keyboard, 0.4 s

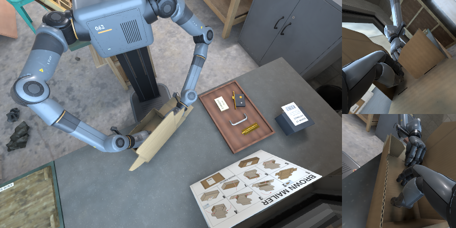R -205 871 210, -1 100 0, 90 1 44, 50, tips 17 15 124, 27 82 125, 6 81 125, -16 80 121. L -88 862 274, -33 78 -53, 56 61 56, 0, tips 17 -40 123, 24 -51 124, 6 -50 124, -13 -51 121. Base. Camera 1690, -6 92 38, 100 7 0

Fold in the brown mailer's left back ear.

R> thumb 0 -7 0 middle 0 -2 0
